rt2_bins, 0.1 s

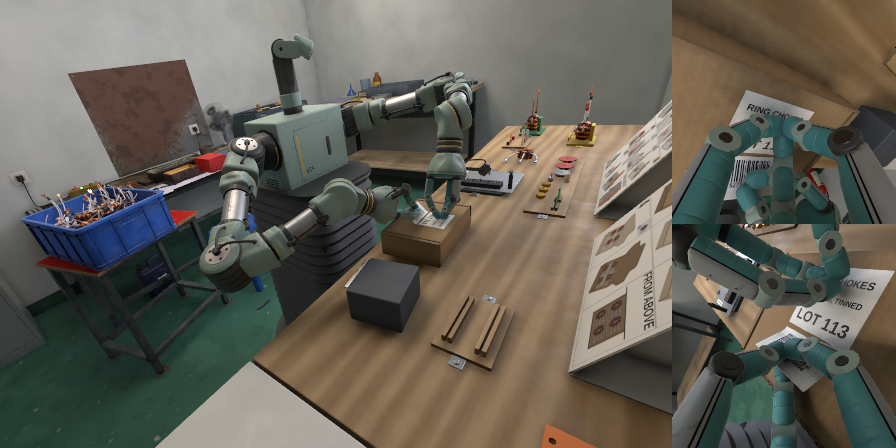R 449 -3 89, 25 86 -45, 4 -47 -88, 0, tips 0 -5 147, 8 3 147, -7 4 148. L 525 10 87, 8 -40 -91, 90 -36 24, 0, tips 0 7 146, 7 -4 147, -6 -5 147. Base. Camera 874 -659 472, -67 59 -46, 71 68 -16

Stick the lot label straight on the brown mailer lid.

0 128 128 128 128 128 128 255 128 128 128 128 128 128 128 128 128 128 128 126 128 128 128 255 128 128 128 128 128 128 128 128 128 128 128 128
